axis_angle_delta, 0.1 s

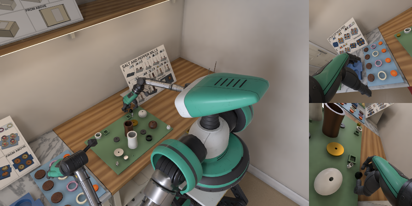R 645 -96 15, -1 -1 -100, 31 95 -1, 21, tips 16 22 107, 17 72 108, 6 44 74, -10 40 66, -22 39 60. L 342 480 239, 0 0 -100, -96 -26 0, 96, tips 15 12 123, 21 -106 124, 4 -106 125, -13 -107 122, -28 -104 102. Base. Camera -231 600 1037, 52 -55 -65, -73 -69 0

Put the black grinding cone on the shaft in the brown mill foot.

right position: 0.0 0.0 -0.4; gripper: 2.0; thumb: 0.0 0.0 0.0; index: 0.0 0.0 0.0; middle: 0.1 0.0 0.0; ring: -0.1 0.0 0.0; little: 0.0 0.0 0.0
left position: 0.0 0.0 0.0
base: 0.0 0.0 0.0
